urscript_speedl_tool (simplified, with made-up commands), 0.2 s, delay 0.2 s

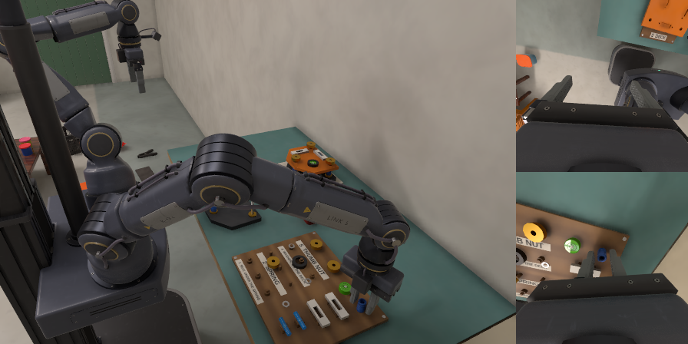R 238 637 478, 0 100 1, 70 0 -71, 28. L -397 387 1139, 0 100 0, 49 0 -87, 110. Base. Camera 663, 1 54 84, 100 -2 0

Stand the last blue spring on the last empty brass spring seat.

right: speedl(in_tool([0.000, -0.001, 0.002, 0.00, 0.00, 0.00]), a=5)
right: rq_move(225)
left: speedl(in_tool([0.000, 0.000, 0.000, 0.00, 0.00, 0.00]), a=5)
left: rq_move(0)
set_base([0.000, 0.000, 0.00])
